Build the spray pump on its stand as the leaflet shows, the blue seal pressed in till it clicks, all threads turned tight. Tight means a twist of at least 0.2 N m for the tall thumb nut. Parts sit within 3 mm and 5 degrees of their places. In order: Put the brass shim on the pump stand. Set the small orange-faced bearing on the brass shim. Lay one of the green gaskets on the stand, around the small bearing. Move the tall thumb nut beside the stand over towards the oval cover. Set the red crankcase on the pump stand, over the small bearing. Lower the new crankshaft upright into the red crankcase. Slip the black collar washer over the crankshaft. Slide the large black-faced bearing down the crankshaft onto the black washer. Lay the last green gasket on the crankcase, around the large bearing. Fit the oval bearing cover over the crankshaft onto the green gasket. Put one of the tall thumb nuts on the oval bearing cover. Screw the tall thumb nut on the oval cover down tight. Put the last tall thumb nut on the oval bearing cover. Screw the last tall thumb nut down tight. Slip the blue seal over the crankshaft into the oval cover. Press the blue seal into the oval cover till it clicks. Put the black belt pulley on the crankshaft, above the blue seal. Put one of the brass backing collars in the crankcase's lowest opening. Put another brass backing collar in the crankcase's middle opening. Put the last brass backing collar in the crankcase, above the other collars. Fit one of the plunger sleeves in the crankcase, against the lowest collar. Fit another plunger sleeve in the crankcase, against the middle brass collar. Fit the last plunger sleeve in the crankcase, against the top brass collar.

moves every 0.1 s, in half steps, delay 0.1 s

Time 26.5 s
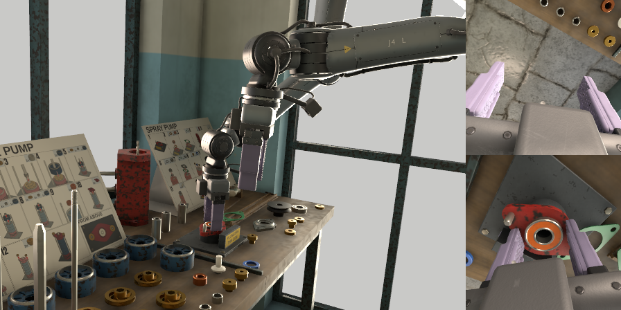C511 R491602535500600500467500594055e558494565 L509548439494600494515507599094e599477430

R500496500
R500476500
R500458500500498500525
R502464503498488501500
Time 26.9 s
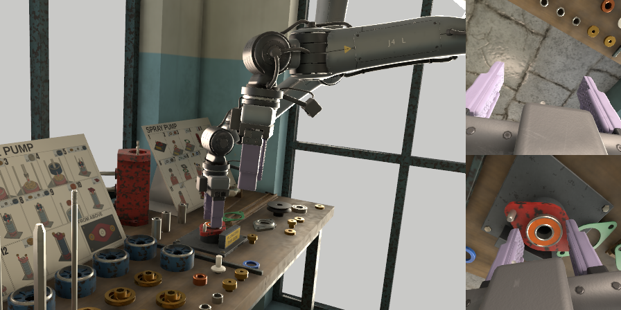C511 R491599535500600500466500594055e559494566 L509548439494600494515507599094e599477430

R502478506498474501500
R506484515501456502500
R506484523502442503500
R512486531501436504500
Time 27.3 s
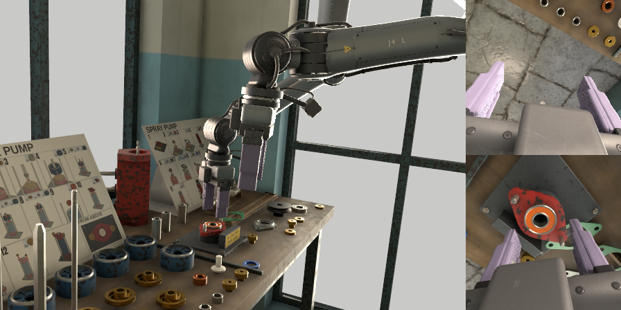C511 R492593537498600500444499583070e563494572 L509548439494600494515507599094e599477430

R513492532501436504500
R514500534501436504500
R513504535502436506500
R514512537505436507500
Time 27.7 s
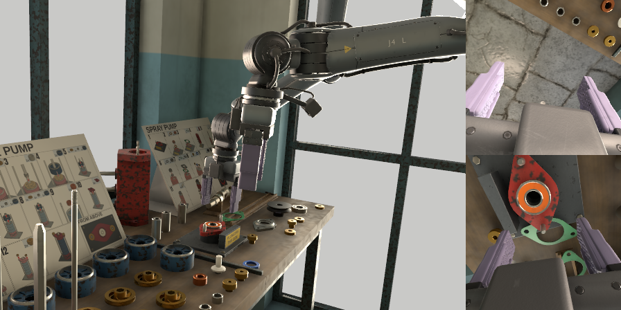C511 R495592544495600499411496546080e563492584 L509548439494600494515507599094e599477430

R515518536505436507500
R513524532505438507500
R511528529503444505500
R505528518503460505500
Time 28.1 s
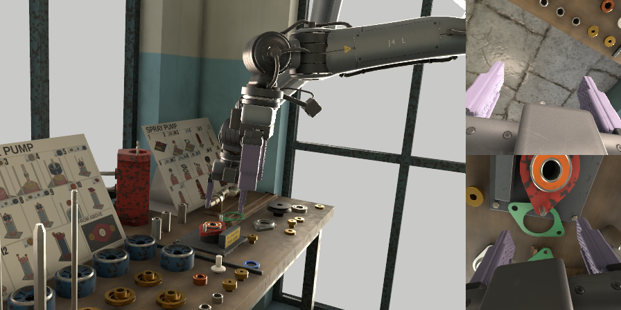C511 R498597552490600499401490498080e559488597 L509548439494600494515507599094e599477430

R501524509502476503500
R501514502501488502500
hold
hold
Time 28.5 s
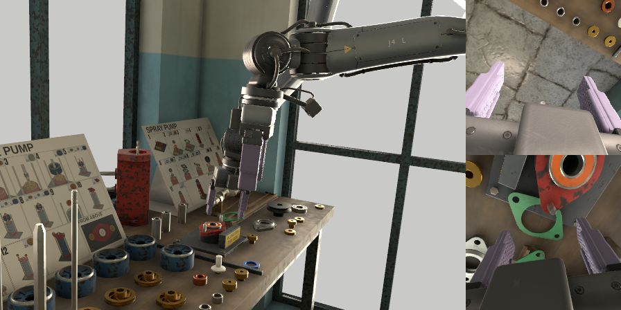C511 R498601554488599499402488482080e555487599 L509548439494600494515507599094e599477430

hold
R503516500498490501500
R503532500497478502500
R503538500497480502500
R500538500498488501500
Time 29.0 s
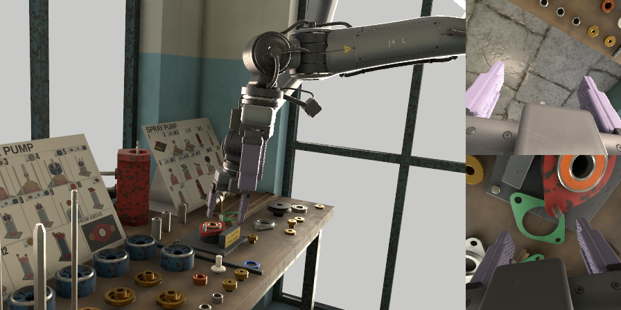C511 R499604554487599497404487474080e554487599 L509548439494600494515507599094e599477430

R500532500
R500524500
R500514500
hold
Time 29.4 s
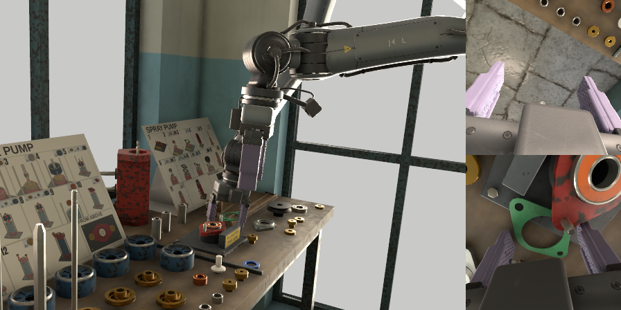C511 R499612554487599496406487469080e550488594 L509548439494600494515507599094e599477430

hold
R500502500498500501486
hold
hold
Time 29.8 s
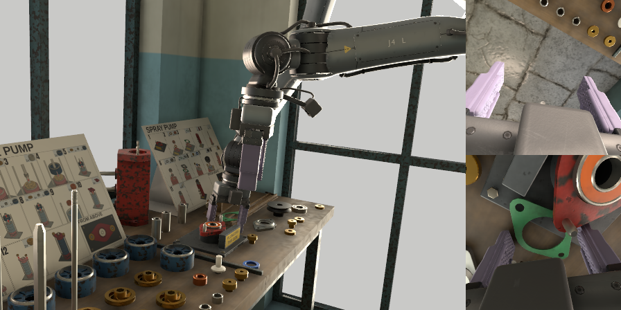C511 R499612554488599495406487469080e550488594 L509548439494600494515507599094e599477430

hold
hold
hold
R499500498500500500495
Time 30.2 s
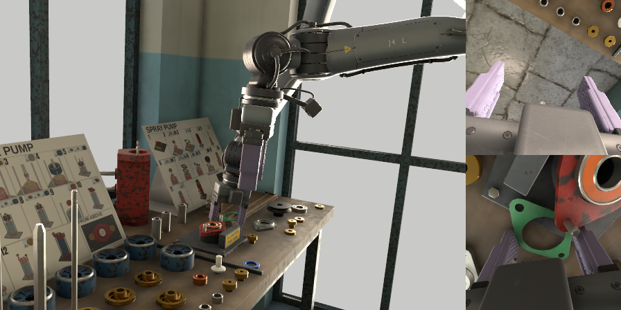C511 R499612554487599495406487469069e550488594 L509548439494600494515507599094e599477430

hold
hold
hold
R500478497502508499500
R498454494502518496500
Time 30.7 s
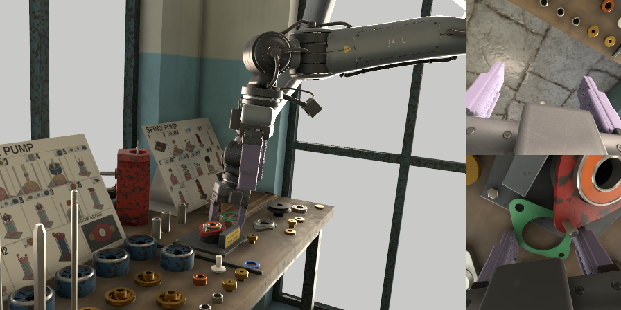C511 R499612554487599495406487469069e550488594 L509548439494600494515507599094e599477430

R494442487504534495500
R489440478504548492500
R485444464504554492500
R483454463506556491500
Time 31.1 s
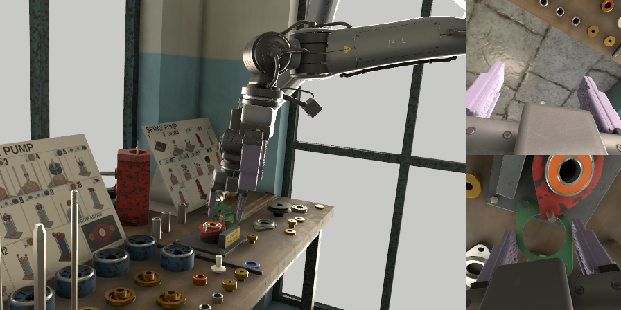C511 R498600551491600500401491493069e555488596 L509548439494600494515507599094e599477430

R485464462506558491500
R484474460506558491500
R485484462506556491500
R486494463504556492500
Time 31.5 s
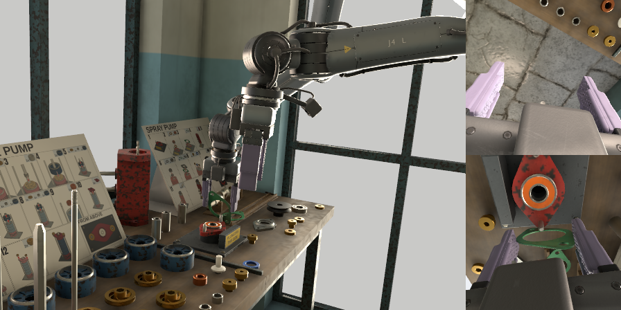C511 R494592543500600507407497536069e558492584 L509548439494600494515507599094e599477430

R488502469505552494500
R490508475504544495500
R494514485502530496500
R497516492502518499500
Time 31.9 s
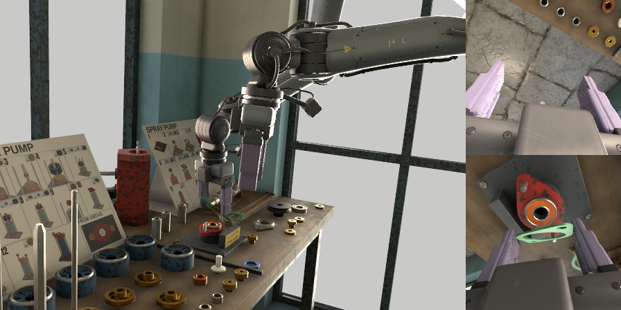C511 R492592536508599508427500569068e555494572 L509548439494600494515507599094e599477430

R499514498502510499500
R499512498
hold
hold
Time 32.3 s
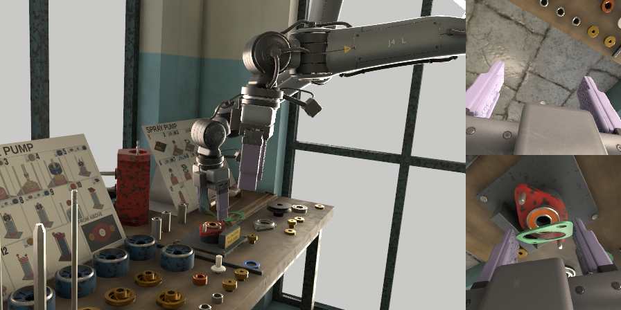C511 R491595535510599508434500575068e552494568 L509548439494600494515507599094e599477430

hold
R504512502500498500500
R505522504
R504522502
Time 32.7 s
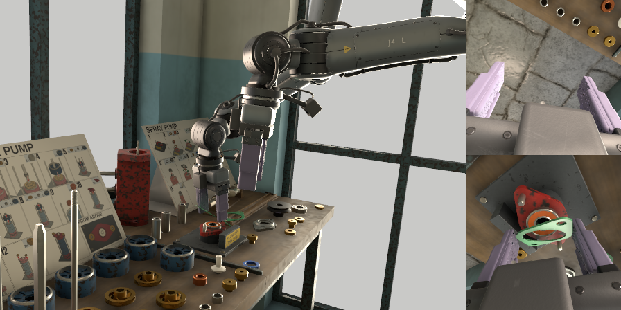C511 R491596535510599509433500575068e552494568 L509548439494600494515507599094e599477430

R500518500
R499516498
hold
R499502498
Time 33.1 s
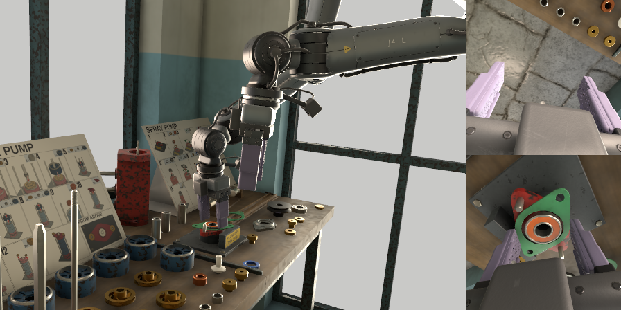C511 R492600535510599509433500575064e550493567 L509548439494600494515507599094e599477430

hold
hold
R500500500500512503514
R500500500498526504500
R502502499497540507500
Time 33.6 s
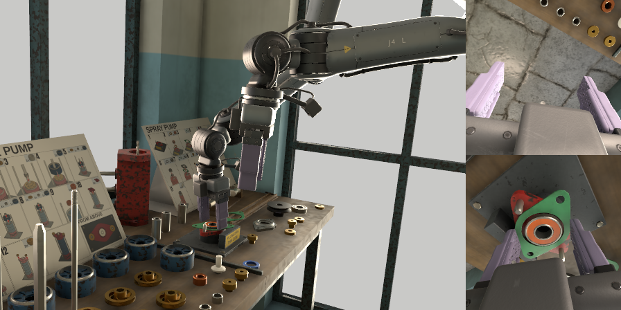C511 R491601535510599508436500577064e550493567 L509548439494600494515507599094e599477430

R500502497497548510500
R500500500497552510500
R500500500497550510500
R499500498497544510500
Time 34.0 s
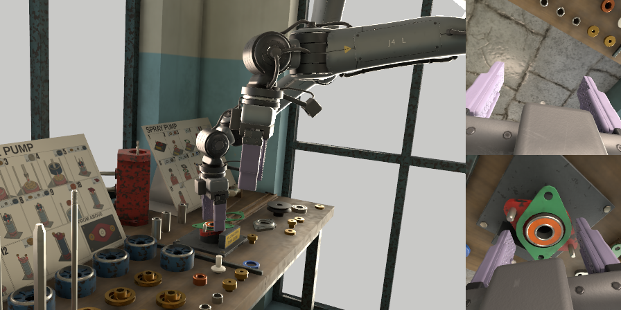C511 R492601535506600503466499594078e556494564 L509548439494600494515507599094e599477430

R500502500497536507500
R498500501499526506500
R498500501500516503500
R500500500498508501500
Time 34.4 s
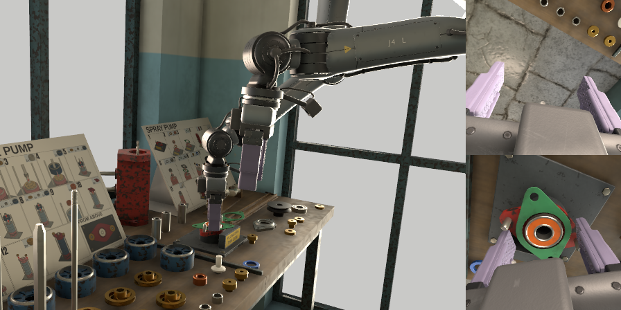C511 R491601535500600500494500600078e560494561 L509548439494600494515507599094e599477430

R502502499
R500506500
R500510500500500500487
hold
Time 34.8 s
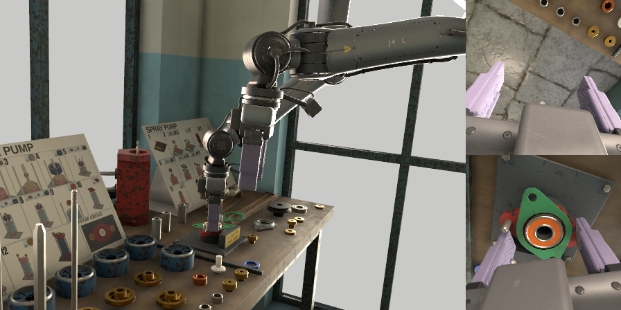C511 R491602535500600499497501600078e560494561 L509548439494600494515507599094e599477430

R500502500
hold
hold
hold
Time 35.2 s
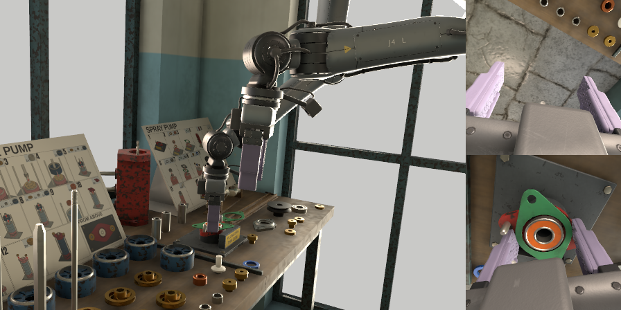C511 R491602535500600500497500600069e560494560 L509548439494600494515507599094e599477430

R500500500500500500495
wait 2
R500478500
R500458500500498500500
R501466502500488500500
R500482500501478502500
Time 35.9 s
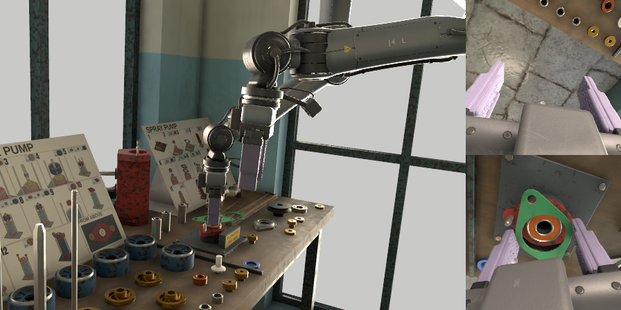C511 R491597535500600499496501600069e563494562 L509548439494600494515507599094e599477430

R499492498501462502500
R500496500500448500500
R498496501498440501500
R498498501498440501500
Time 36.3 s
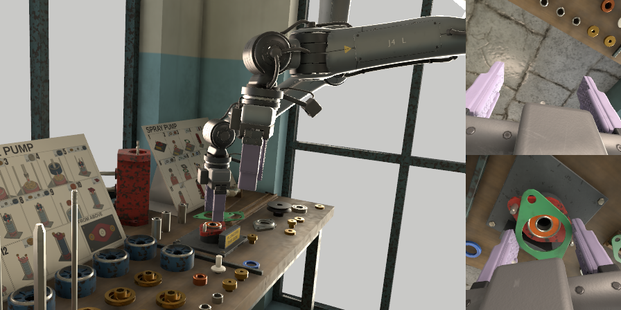C511 R491595535499600500464500593069e563494567 L509548439494600494515507599094e599477430

R498498501498440501500
R499496498498442501500
R500498500500450500500
R500498500500458500500
